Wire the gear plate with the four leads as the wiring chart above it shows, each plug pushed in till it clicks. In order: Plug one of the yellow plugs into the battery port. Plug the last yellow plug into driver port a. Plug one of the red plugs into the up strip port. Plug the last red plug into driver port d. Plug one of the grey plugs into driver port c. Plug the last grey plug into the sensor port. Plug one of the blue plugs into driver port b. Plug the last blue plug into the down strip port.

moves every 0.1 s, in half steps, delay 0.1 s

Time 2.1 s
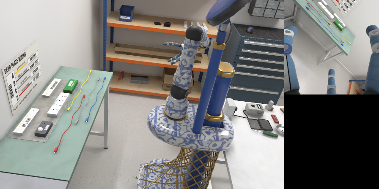C533 R561678640409538484478487597142t500418647i571541647m429541647e582620586

hold
B503499500
B510497500
B519494500
B528490500
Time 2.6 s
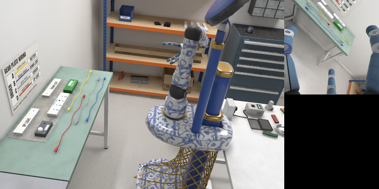C533 R557678641409538484478487597142t500418647i571541647m429541647e578620588

B536488500
B541486500
B544485501
B547484501
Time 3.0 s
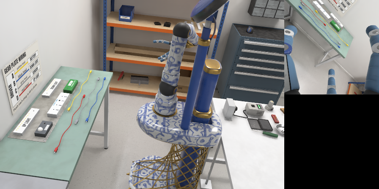C533 R542678648409538484478487597142t500418647i571541647m429541647e566620593

B546484500
B544485500
B539487500
B532490500
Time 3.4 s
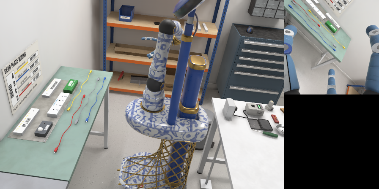C533 R523678657409538484477487597142t500418647i571541647m429541647e547620602

B524492500
B515495500
hold
hold
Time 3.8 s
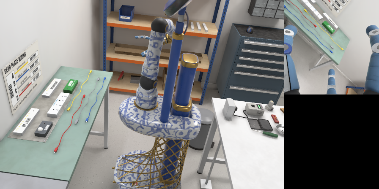C533 R514678660409538484477487597142t500418647i571541647m429541647e536620606

hold
hold
hold
hold
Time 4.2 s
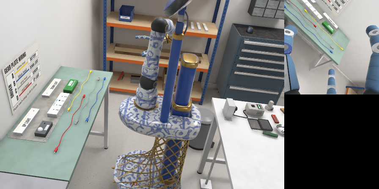C533 R515678660409538484478487597142t500418647i571541647m429541647e536620607

R481510490491498496500t500504500i497498500m503498500
R457522479482496491500t500509500i492496500m508496500
R436530470477494487500t500512500i490494500m510494500
R425536465472494484500t500510500i491495500m509495500
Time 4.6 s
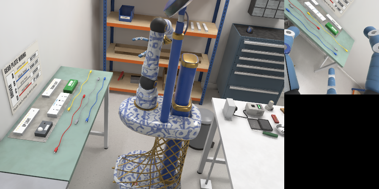C533 R507683656412541477475499597130t500427647i563537647m437537647e533619605

R415542458468494479500t500507500i491495500m509495500
R407546455466494475500t500505500i491495500m509495500
R404548453467494473500t500505500i491495500m509495500
R401548451467494471500t500506500i491495500m509495500
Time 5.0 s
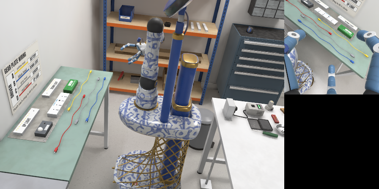C533 R490692647420547464472524593111t500435647i554531647m446531647e530619602

R401548451471496468500t500507500i491494500m509495500
R401548451473498468500t500508500i491494500m509494500
R399550450476500467500t500508500i490494500m510494500
R401548451479500467500t500508500i490494500m510494500
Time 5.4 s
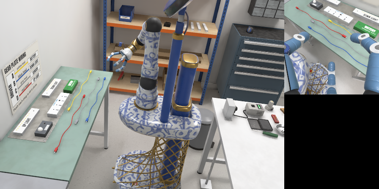C533 R466704634435556449480552583085t500445647i542524647m458524647e526619606

R399548450480500465500t500508500i490494500m510494500
R398550452482502466500t500508500i489494500m511494500e484516571
R399550453484504466500t500510500i489494500m511494500e476524580
R401548451487504465500t500512499i488494499m511494499
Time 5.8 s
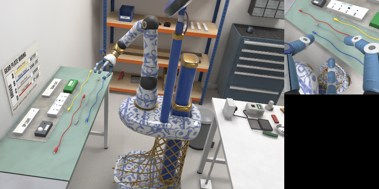C533 R447714624450562440493566575063t500454647i531518647m469518647e524622617

R399548450490506465500t500512499i488494499m511493499
R401548451493506467500t500513500i495497500m505497500
R407544455495506471500t500512500i496497500m504498500
R417540459496506473500t500511500i498498500m503498500
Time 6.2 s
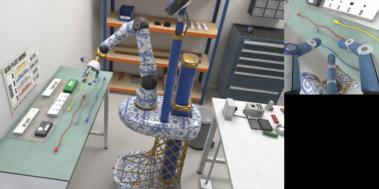C533 R424726612468570436515571569035t500471647i520512647m479512647e506632634

R433532467498506477500t500502499i494497498m506497498
R447526475501506484500t500509496i485491493m516491493
R469514485501504491500t500504500i500500501m501500500
Rt500506499i495497498m505497498
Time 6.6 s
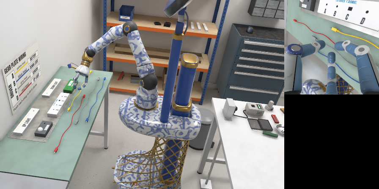C533 R414732607475573436526568568015t500479644i511506643m489506643e494637635

Rt500496502i507504503m493504503
Rt500499501m495503502
hold
hold
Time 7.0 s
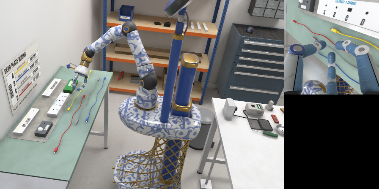C533 R413732607475573437527568568023t500479646i516509646m484509646e493638635

R493522488
R488546478
R487554472
R490548475
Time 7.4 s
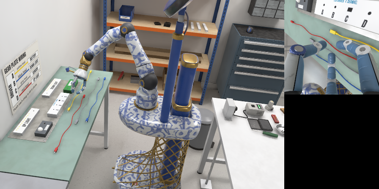C533 R411738603475573436527568568024t500480646i517510646m483510646e490640636

R494528484
R498510496
R500500500
hold
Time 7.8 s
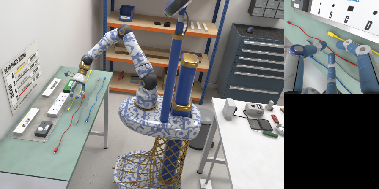C533 R410743601475573436527568568024t500480646i517510646m483510646e487644638

hold
hold
R494510487
R488520471
R485526464e479518503
